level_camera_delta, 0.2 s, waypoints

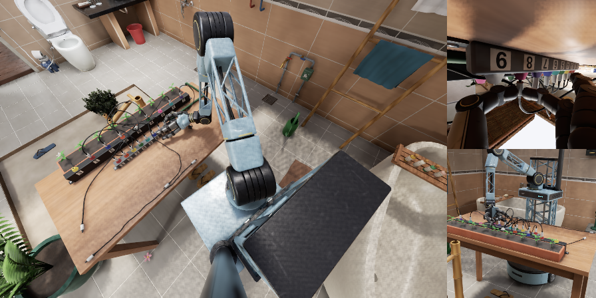R -382 759 626, -97 22 -1, 1 0 -100, 5, tips 0 -18 160, 30 102 173, 0 11 160, -30 102 173. Base. Camera 831, 0 87 49, 100 0 0

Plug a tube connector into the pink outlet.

R499498500500500500515t500494498i500519487m500511500r500518488 B500500500
